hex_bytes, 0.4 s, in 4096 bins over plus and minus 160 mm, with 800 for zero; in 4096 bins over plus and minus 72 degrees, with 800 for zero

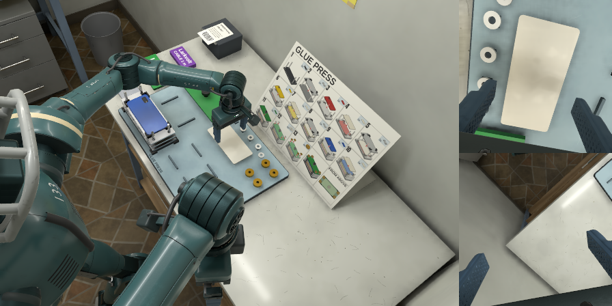R -5 617 195, 0 100 0, -7 0 100, 110. L 42 976 720, 0 100 0, -83 0 -56, 84. Base. Camera 1054, 3 84 55, 100 -4 0

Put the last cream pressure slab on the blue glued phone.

8008008008008008000007437FC9D78008008003B5800800800
